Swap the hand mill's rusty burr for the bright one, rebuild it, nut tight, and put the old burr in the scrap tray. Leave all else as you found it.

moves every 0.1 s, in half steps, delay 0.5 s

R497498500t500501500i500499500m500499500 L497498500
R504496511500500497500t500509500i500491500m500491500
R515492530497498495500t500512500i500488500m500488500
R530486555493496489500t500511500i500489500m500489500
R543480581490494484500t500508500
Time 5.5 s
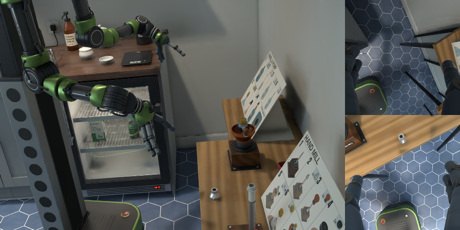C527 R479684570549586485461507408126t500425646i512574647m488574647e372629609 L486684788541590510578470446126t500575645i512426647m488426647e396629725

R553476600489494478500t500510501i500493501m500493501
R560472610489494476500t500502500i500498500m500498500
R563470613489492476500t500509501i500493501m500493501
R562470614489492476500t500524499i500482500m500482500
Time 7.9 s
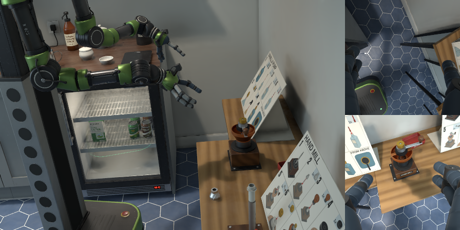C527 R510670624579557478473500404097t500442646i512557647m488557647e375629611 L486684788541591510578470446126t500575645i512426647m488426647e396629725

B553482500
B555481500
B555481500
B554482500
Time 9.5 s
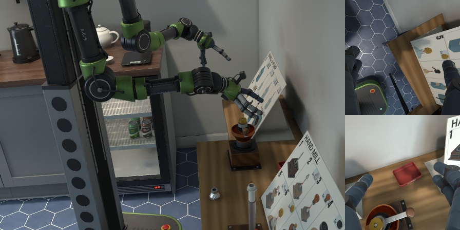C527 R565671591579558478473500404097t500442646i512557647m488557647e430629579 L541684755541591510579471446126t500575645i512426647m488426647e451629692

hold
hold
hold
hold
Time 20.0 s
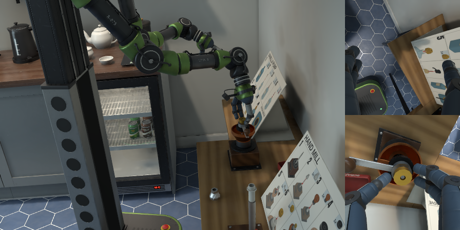C527 R554693613496599511462488592035t500473645i512525647m488526647e470615595 L541684756541591510578470446126t500575645i512426647m488426647e451629692

R494496498499646502500
R494496498500648503500
R494498501500648503500
R494498501500648503500
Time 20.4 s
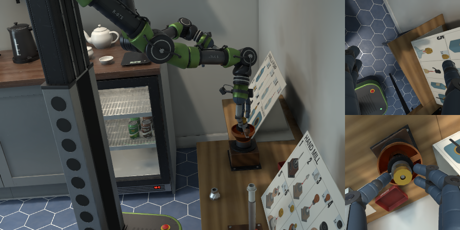C527 R554693613506599510549488586035t500473645i512525647m488526647e480607597 L541684756541591510578470446126t500575645i512426647m488426647e451629692

R496498502502646501500
R497498500502646501500
R496498502502646501500
R497496500502648501500
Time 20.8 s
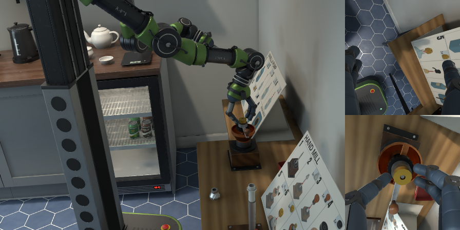C527 R554693613511599504593489534035t500473645i512525647m488526647e487602596 L541684756541591510578470446126t500575645i512426647m488426647e451629692

R497496500502648501500
R497498500502648501500
R498498499503648500500
R500498500501646498500
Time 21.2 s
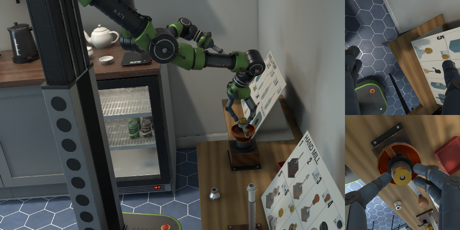C527 R554693613510599495589489457035t500473645i512525647m488526647e484605591 L541684756541591510578470446126t500575645i512426647m488426647e451629692

R500498500501646498500
R500498500501646498500
R498498499501646498500
R500498500503640497500
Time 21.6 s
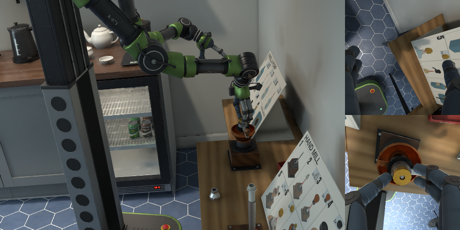C527 R554692613503599489531489405035t500473645i512525647m488526647e475613588 L541684756541591510578470446126t500575645i512426647m488426647e451629692

R502496501501602496500
R502498501501560496500
hold
hold
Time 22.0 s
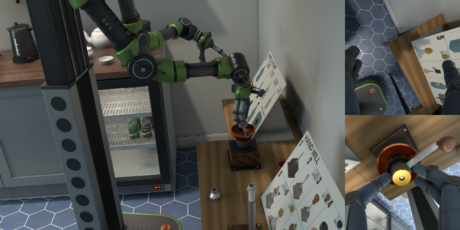C527 R554693613493599490445488418035t500473645i512525647m488526647e466618587 L541684756541591510578470446126t500575645i512426647m488426647e451629692

hold
hold
R496498499502496501500t500503500i500496500m500495500
R496500499502492501500t500504500i500495500
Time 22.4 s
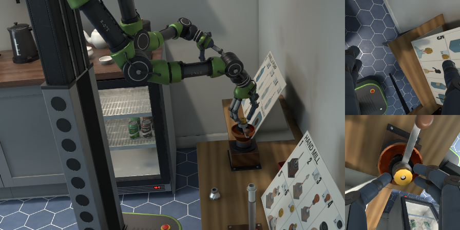C527 R555692613491599495410490457035t500473645i512525647m488526647e461620587 L541684756541591510578470446126t500575645i512426647m488426647e451629692

R496500499500488500500t500504500i500495500m500495500
R497500497500482500500t500504500i500495500m500495500
R497498500500470500500t500504500i500495500m500495500
R497498500500452500500t500504500i500495500m500495500
R497498500500418500500t500501500i500499500m500499500
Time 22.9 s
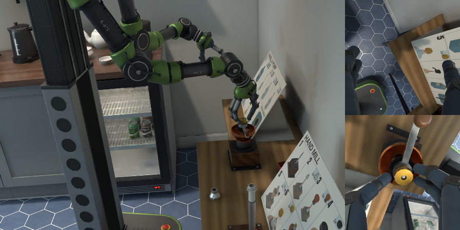C527 R555692613491599495409490459035t500473645i512525647m488526647e461621588 L541684756541591510578470446126t500575645i512426647m488426647e451629692

R496498499500388500500t500513495i500489496m500489496
R494498501502368501500t500526488i500479491m500480491
R494498501503358500500t500535480i500472486m500473486
R494498501503354500500i500474487m500474488
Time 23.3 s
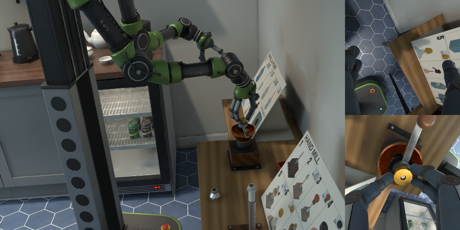C527 R554693613491599495414489451024t500478645i512519647m488519647e461620587 L541684756541591510578470446126t500575645i512426647m488426647e451629692

R493496499503352500500i500473487
R494496498503352500500t500532482m500474487
R493496497502352501500
R493496497502352501500
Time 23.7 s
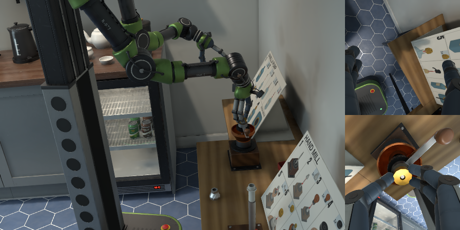C527 R554693613494599490449488415020t500479645i512517646m488517646e465619587 L541684756541591510578470446126t500575645i512426647m488426647e451629692

R494496495500352503500
R494496495500354503500
R495496493500354503500
R495496493500354503500
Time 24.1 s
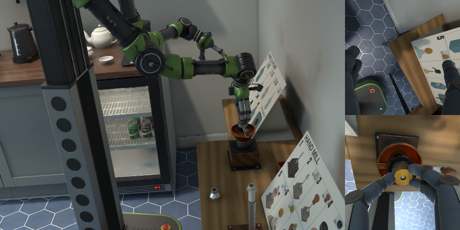C527 R554693613503599489526488404019t500481644i512517646m488517646e474614587 L541684756541591510578470446126t500575645i512426647m488426647e451629692

R497496495499352502500
R497496495499352502500
R498496493499352502500
R499496494499352502500
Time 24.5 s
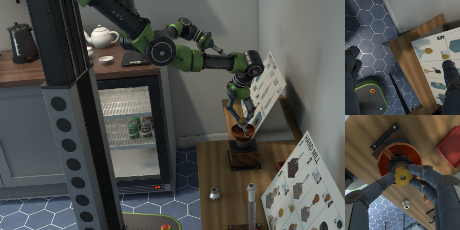C527 R554693613510599495587489452019t500481644i512517646m488516646e483606591 L541684756541591510578470446126t500575645i512426647m488426647e451629692

R499496494500352500500
R499496494498352499500
R501496496498354499500
R500496497498354499500
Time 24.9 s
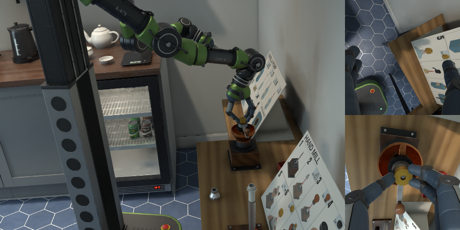C527 R554693613511599504595489529018t500481644i512517646m488516646e487602595 L541684756541591510578470446126t500575645i512426647m488426647e451629692

R500496497498354499500
R501496498498352499500
R501496498498352499500
R500496500498352499500
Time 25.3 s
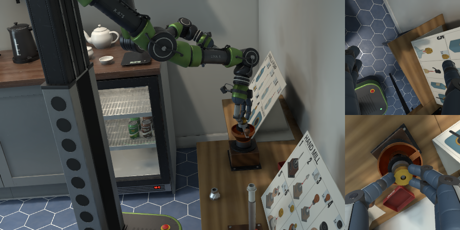C527 R554693612505599511545488589018t500481644i512517646m488516646e481607597 L541684756541591510578470446126t500575645i512426647m488426647e451629692

R500496500500352497500
R499496502500354497500
R499496502501360496500
R498496499501398496500
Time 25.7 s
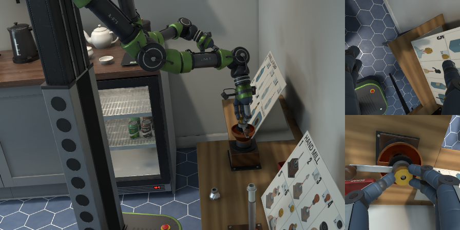C527 R554693612497599512477488597018t500481644i512517646m488516646e471614595 L541684755541591510578470446126t500575645i512426647m488426647e451629692

R498496499
R498496499500476497500
hold
hold
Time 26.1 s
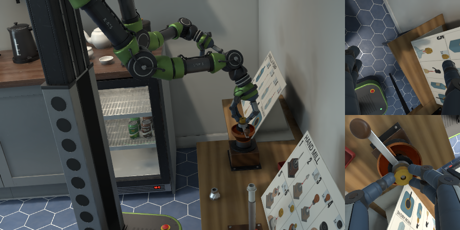C527 R554693613489599506414488550018t500481644i512517646m488516646e464619591 L541684755541591510578470446126t500575645i512426647m488426647e451629692

hold
R500496497500502500500t500525489i500478491m500479492
R497496497500506500500t500509497i500492498m500493498
R498496496500510500500t500499500i500501500m500501500
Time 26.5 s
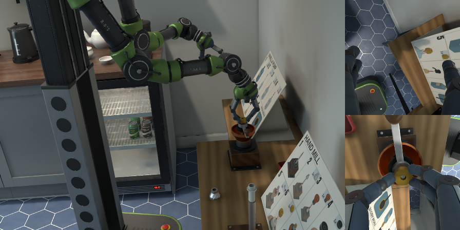C527 R555693613489599500401489499018t500481644i512517646m488517646e461620589 L541684756541591510578470446126t500575645i512426647m488426647e451629692

R497498497501518498500t500498500i500502500m500502500
R498498496501532498500t500497499i500503499m500502499
R497498497500550500500t500496499i500504499m500503499
R497498497500580500500t500494501i500507500m500506500
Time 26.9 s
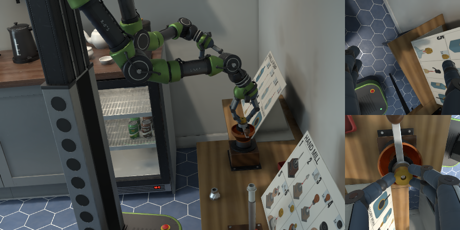C527 R555693613489599500401489498019t500481644i512517646m488517646e461620589 L541684756541591510578470446126t500575645i512426647m488426647e451629692

R497498497500610500500t500496501i500505500m500506500
R495500496500632500500m500504500
R497500495498642499500t500500501i500501500
R498498496498646499500t500500501
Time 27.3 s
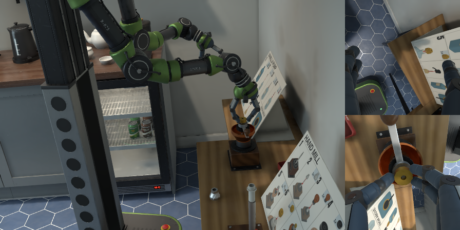C527 R555692613490599501401490510025t500478644i512520646m488520647e461620589 L541684756541591510578470446126t500575645i512426647m488426647e451629692

R498496496497648500500
R497496495497648500500
R495496496497648500500
R494498495497646500500
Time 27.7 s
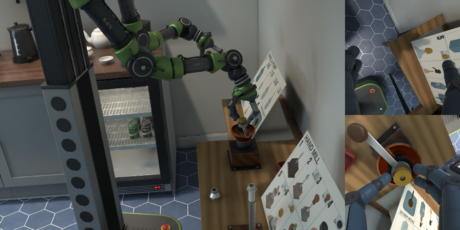C527 R554692613491599508423488562035t500473645i512525646m488526646e464619592 L541684756541591510578470446126t500575645i512426647m488426647e451629692

R494496498499646502500
R494496498499646502500
R493496499499646502500
R494496498499648502500
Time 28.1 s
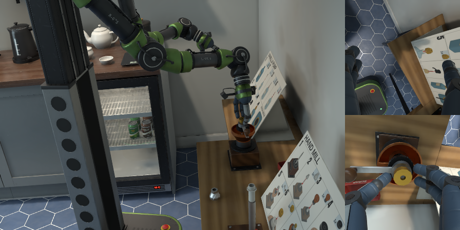C527 R554692613499599511491489599035t500473646i512525646m488526646e473613596 L541684756541591510578470446126t500575645i512426647m488426647e451629692

R493498499499648502500
R494498501500648503500
R496498499502646501500
R497496500502646501500
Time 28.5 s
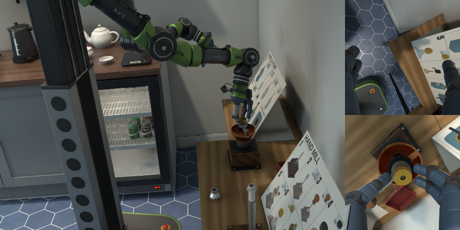C527 R554692613507599509565489575035t500473646i512525646m488526646e483605597 L541684756541591510578470446126t500575645i512426647m488426647e451629692

R497498500502646501500
R496498502502648501500
R497498500502648501500
R497498500502648501500
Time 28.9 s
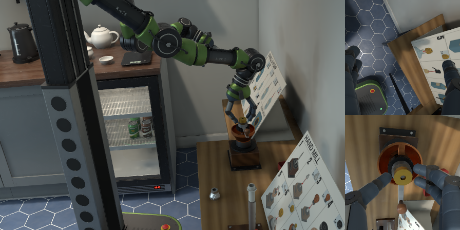C527 R554693613511599500599489505035t500473646i512525646m488526646e487602595 L541684756541591510578470446126t500575645i512426647m488426647e451629692

R499496502502646501500
R497498500503646500500
R500498500501646498500
R498498499501648498500
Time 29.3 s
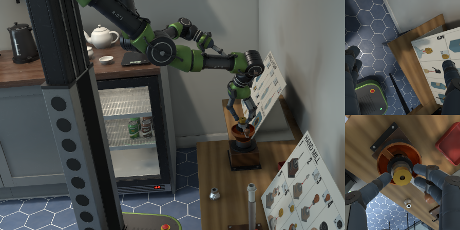C527 R554693613508599492573489432035t500473646i512525646m488526646e482607590 L541684756541591510578470446126t500575645i512426647m488426647e451629692

R500498500501648498500
R498498499501648498500
R500498500503640497500
R502496501503602497500
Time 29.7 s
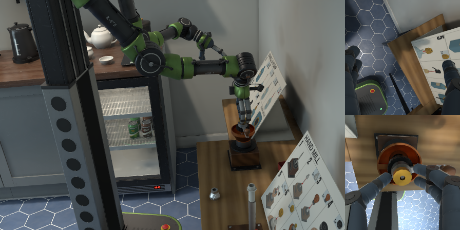C527 R554692613501599489512489401035t500473646i512525646m488526646e473614587 L541684756541591510578470446126t500575645i512426647m488426647e451629692

hold
hold
hold
hold
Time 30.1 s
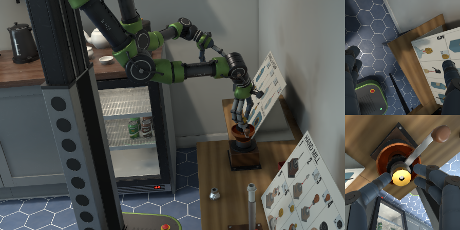C527 R554693613492599491437488424035t500473646i512525646m488526646e464619587 L541684756541591510578470446126t500575645i512426647m488426647e451629692

hold
R497500497500498500500t500504500i500497500m500497500
R497500497500494500500t500505500i500496500m500496500
R498500499500490500500t500505500i500496500m500496500
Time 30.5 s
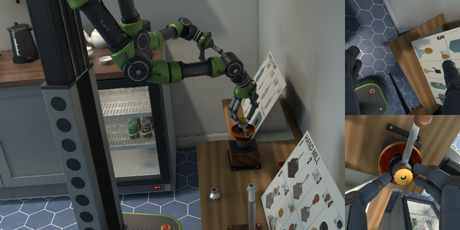C527 R555692613490599496410490458035t500473646i512525646m488526646e461620587 L541684756541591510578470446126t500575645i512426647m488426647e451629692

R498498499498484499500t500505500i500496500m500496500
R497498500500470500500t500505500i500496500m500496500
R496498499500450500500t500501500i500496500m500496500
R494498501500418500500i500496500m500496500
R494500501500388500500t500508497i500496499m500496499
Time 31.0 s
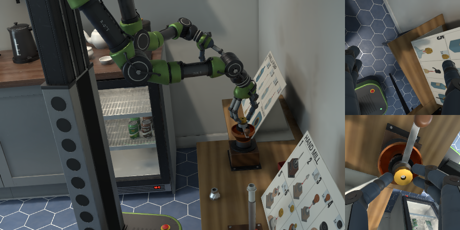C527 R555692613490599496410489457029t500477646i512523646m488523646e461621587 L541684756541591510578470446126t500575645i512426647m488426647e451629692

R494498501500368500500t500523490i500486495m500487495
R494498501503358500500t500535481i500477489m500478490
R494498501503354500500t500536479i500475488m500476489
R494496498503352500500t500535480
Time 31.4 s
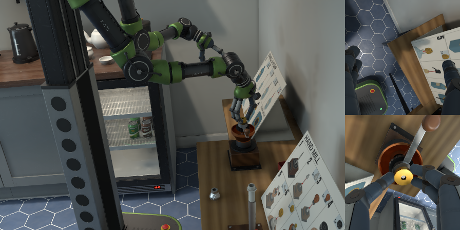C527 R555692613491599493420489441024t500479646i512520647m488520646e462620587 L541684756541591510578470446126t500575645i512426647m488426647e451629692

R493496497502352501500t500534481i500475488
R494496495502352501500
R494496495500352503500
R495496493500352503500
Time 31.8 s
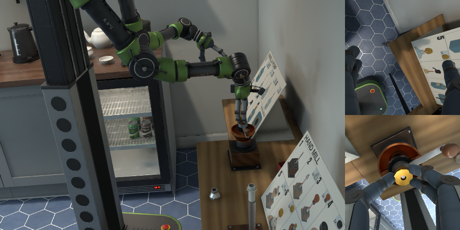C527 R554693613497599489476488404019t500481644i512518646m488518646e467618587 L541684756541591510579470446126t500575645i512426647m488426647e451629692

R495496493500352503500
R496496492500354503500
R496496492499354502500
R498496493499352502500
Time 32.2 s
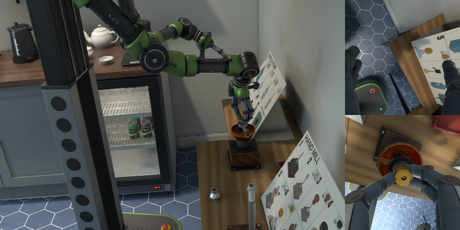C527 R554693613506599490544488411019t500482644i512518646m488518646e476612588 L541684756541591510578470446126t500575645i512426647m488426647e451629692

R499496492497352500500
R501496493497352500500
R501496493497352500500
R502496494497352500500
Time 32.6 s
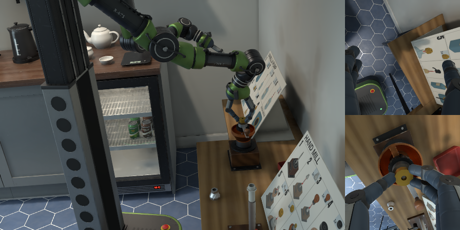C527 R553693613511599499597489480019t500482644i512518646m488518646e485605592 L541684756541591510578470446126t500575645i512426647m488426647e451629692

R502496494497352497500
R503496497497352497500t500533482i500474488m500475489
R503496497497352497500
R503496497497350497500
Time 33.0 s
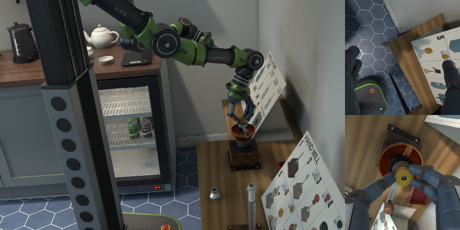C527 R554693613509599507582489556019t500482644i512518646m488518646e486603596 L541684755541591510578470446126t500575645i512426647m488426647e451629692

R503496500497350497500
R503496500498350496500
R502496501500352497500
R500496500500352497500
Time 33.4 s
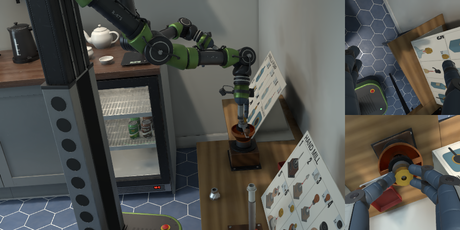C527 R554693612502599512527488596019t500482644i512518646m488518646e479608597 L541684755541591510578470446126t500575645i512426647m488426647e451629692

R499496502501352496500
R499496502501360496500
R499496502501396496500
hold
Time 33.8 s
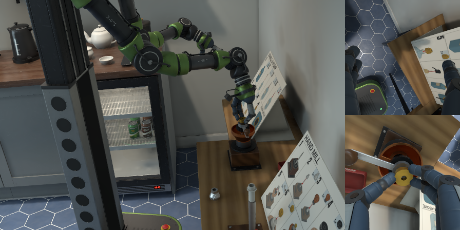C527 R554692612492599509441488580019t500482644i512518646m488518646e469615594 L541684755541591510578470446126t500575645i512426647m488426647e451629692

R498496499501474496500
hold
hold
hold
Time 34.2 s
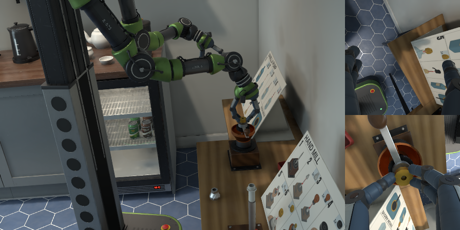C527 R555692613488599501402488515019t500482644i512518646m488518646e462620590 L541684756541591510579470446126t500575645i512426647m488426647e451629692

R498496499501504498500t500525488i500480491m500481492
R497496497500508500500t500509497i500493498m500493498
R497496497500512500500t500499500i500501500m500501500
R497496497500516500500t500498500i500502500m500502500
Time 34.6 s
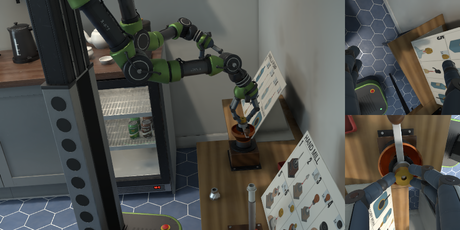C527 R555692613489599499401489497019t500482644i512518646m488518646e461620589 L541684756541591510578470446126t500575645i512426647m488426647e451629692

R497498497500530500500t500497500i500503500m500503500
R497498497500550500500t500497500i500504500m500503500
R497500497500582500500t500497500m500503500
R497498497500610500500
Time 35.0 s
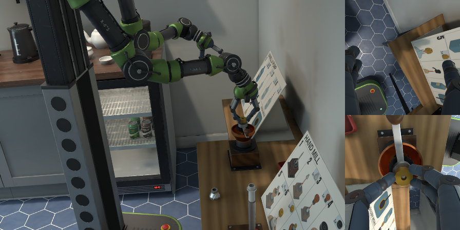C527 R555692613489599500401489500020t500481644i512518646m488519646e461620589 L541684756541591510578470446126t500575645i512426647m488426647e451629692

R498498496498632499500t500498500i500502500m500502500
R497498495498642499500i500502500m500502500
R498498496497646497500t500498500i500502500
R498498496498648499500
